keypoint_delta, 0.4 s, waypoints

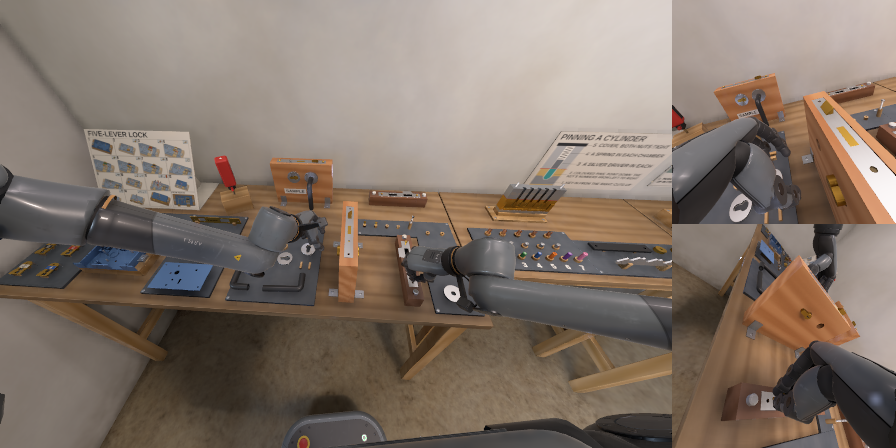R 217 537 329, 12 97 19, -83 0 56, 0, tips 16 37 123, 24 49 124, 6 56 125, -13 41 62. L -47 483 421, 38 92 7, 14 2 -99, 25, tips 16 -18 123, 26 -75 125, 6 -44 74, -13 -40 67. Base. Camera 613, 0 71 70, 100 0 0

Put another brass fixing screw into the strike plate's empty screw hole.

R501500512501502477501504477t500503499i500503500m500498499r500500500 L500500500500500495499500504t500500500i500500500m500500500r500500500 B500500500
